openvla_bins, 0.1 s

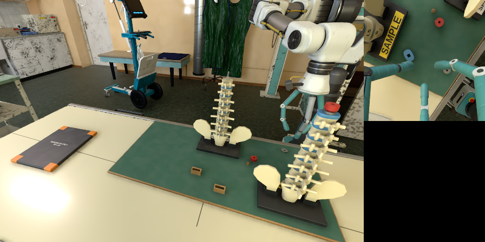R 394 35 615, 1 86 50, 39 -47 80, 43, tips 0 -28 200, 24 14 200, -24 14 200. Base. Camera 1253, -1 -86 -52

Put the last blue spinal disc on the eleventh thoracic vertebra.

129 128 128 128 128 128 63 128 128 128 128 128 128 128 128 128 128 129 128
